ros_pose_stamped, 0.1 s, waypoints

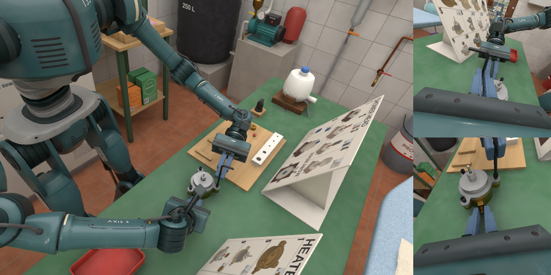R 495 -10 18, -11 79 -60, 99 13 0, 11. L 528 64 92, 11 -96 -27, -99 -12 0, 5. Base. Camera 640 -383 652, -26 68 -68, 88 46 12
right_pose: {position: {x: 0.4954, y: -0.0098, z: 0.0179}, orientation: {x: -0.590, y: -0.672, z: -0.294, w: 0.337}}
right_gripper: {position: 0.0112}
left_pose: {position: {x: 0.5285, y: 0.0637, z: 0.0924}, orientation: {x: 0.596, y: -0.529, z: 0.451, w: 0.403}}
left_gripper: {position: 0.0047}
base: {forward: 0.0000, left: 0.0000, turn_left: 0.000}

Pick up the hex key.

right_pose: {position: {x: 0.4952, y: -0.0103, z: 0.0182}, orientation: {x: -0.592, y: -0.672, z: -0.295, w: 0.333}}
right_gripper: {position: 0.0000}
left_pose: {position: {x: 0.5286, y: 0.0640, z: 0.0906}, orientation: {x: 0.595, y: -0.532, z: 0.451, w: 0.400}}
left_gripper: {position: 0.0000}
base: {forward: 0.0004, left: -0.0006, turn_left: 0.000}
